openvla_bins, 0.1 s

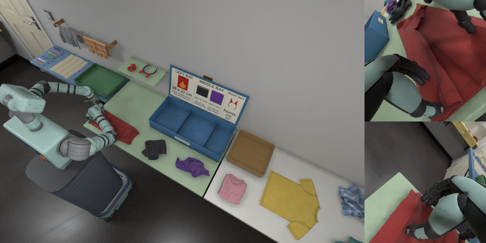R -739 -9 1637, 0 56 83, -86 -43 28, 45, tips 13 11 104, 17 68 105, 3 68 105. L -683 -90 1692, -1 56 83, -86 -43 28, 43, tips 12 -11 105, 18 -67 106, 3 -67 106. Base. Camera 1385, 1 -56 -83

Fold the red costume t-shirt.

128 129 130 128 128 128 141 128 128 128 128 128 128 128 128 128 128 128 129 128 128 128 138 128 128 128 128 128 128 128 128 128 128 128 128
